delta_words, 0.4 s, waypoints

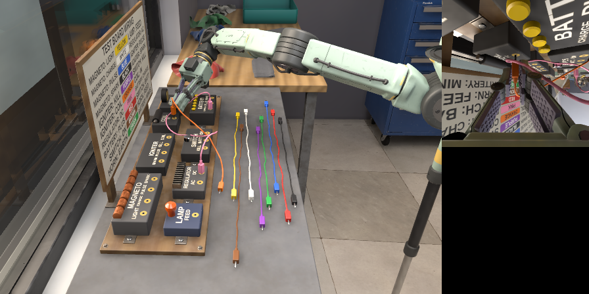R -137 506 1078, -45 55 -71, 84 0 -54, 11. Base. Camera 594, -1 52 85, 100 2 0

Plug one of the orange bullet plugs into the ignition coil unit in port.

R left 2 down 20 tipaway 1 close 11 B500500500
